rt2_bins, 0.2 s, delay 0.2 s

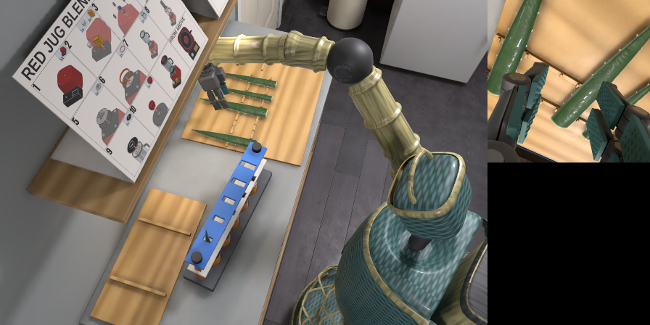R 814 -151 991, -24 -15 -96, 60 -80 -2, 51. Base. Camera 145 605 2223, 31 -41 -86, -80 -60 0

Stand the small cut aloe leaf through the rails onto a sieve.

0 138 95 114 123 134 108 139 128 128 128
